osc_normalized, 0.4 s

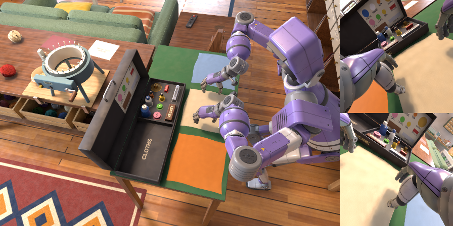R 449 -92 53, -1 4 -100, 100 -8 -1, 65, tips 15 6 125, 21 86 126, 4 87 126, -12 87 122. L 463 88 53, -1 -4 -100, -100 8 1, 62, tips 15 -9 125, 21 -85 126, 4 -86 125, -12 -86 122. Base. Camera 483 732 1096, 13 -53 -84, -98 -18 -4

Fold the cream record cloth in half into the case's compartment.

[0.002, -0.009, -0.152, 0.000, 0.000, 0.000, -0.30, 0.000, 0.004, 0.000, -0.001, 0.001, -0.001, 0.000, -0.006, 0.000, 0.000, 0.000, 0.000, 0.001, -0.003, -0.157, -0.006, 0.013, -0.002, -0.30, 0.000, 0.000, 0.000, 0.000, 0.000, 0.000, 0.000, 0.000, 0.000, 0.000, 0.000, 0.000, 0.000, 0.000, 0.000]
